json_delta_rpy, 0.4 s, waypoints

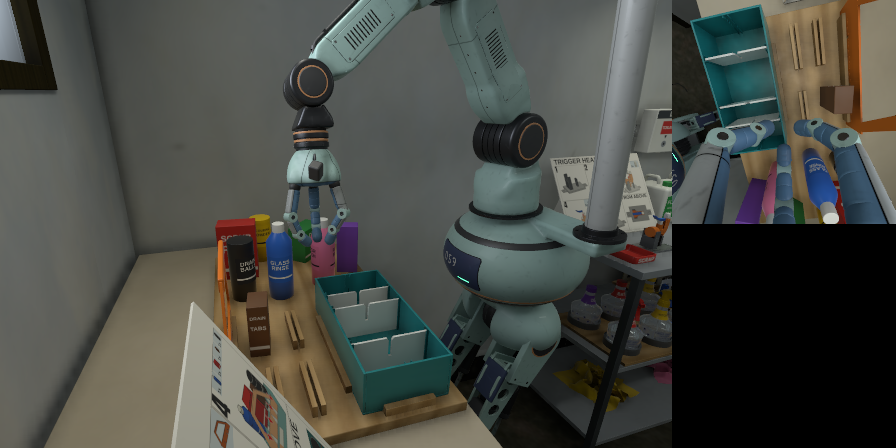R 473 132 217, 0 19 -98, 76 -63 -12, 27, tips 0 -21 147, 19 11 147, -18 11 147. Base. Camera 616 726 455, -27 -90 -33, -96 29 0

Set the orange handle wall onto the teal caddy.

{"arm": {"position": {"x": 98.7, "y": 34.7, "z": 40.8}, "rotation": {"roll": 2.1, "pitch": -6.0, "yaw": 24.7}, "index": {"index_x": 0.2, "index_y": 0.0, "index_z": 0.0}, "middle": {"middle_x": 0.1, "middle_y": -0.1, "middle_z": 0.0}}, "base": {"forward": -0.1, "left": -0.2, "turn_left": 0.0}}
